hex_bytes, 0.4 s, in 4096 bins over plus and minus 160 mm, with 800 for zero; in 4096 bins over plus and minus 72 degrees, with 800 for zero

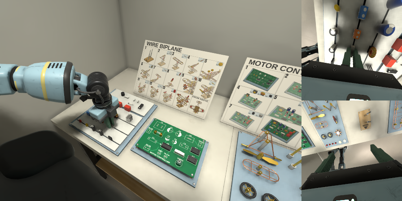R 490 165 -18, 0 100 0, 85 0 -52, 110. L -179 475 384, 0 100 0, 51 0 86, 9. Base. Head 31 41. Camera 490, 0 66 75, 100 0 0

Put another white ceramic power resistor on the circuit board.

80080080080080080000074D81B6F3800800800F23800800800800800
